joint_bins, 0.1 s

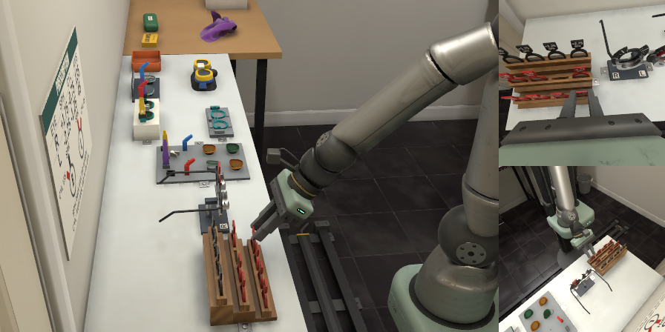R joints 28 -3 1 145 78 17 80, 414 -120 72, 61 0 -79, 0 -100 0, 21. Torso joints 476. Camera 575 708 766, -14 -83 -54, -99 14 3

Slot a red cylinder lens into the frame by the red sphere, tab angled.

129 124 129 126 109 130 148 26 128
